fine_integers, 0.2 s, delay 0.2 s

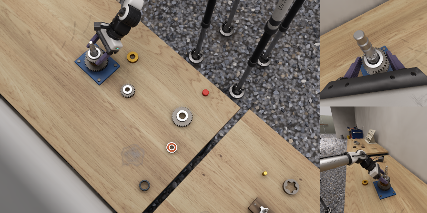R 774 -248 102, 69 -23 -68, -31 -95 0, 71. Base. Camera 1119 390 1528, -24 -20 -95, -69 72 2
77416,-24799,10164,27354,-4354,11870,7133,0,0,0

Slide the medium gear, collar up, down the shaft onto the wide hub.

77346,-24741,8644,27387,-4358,11873,5994,0,-1,1
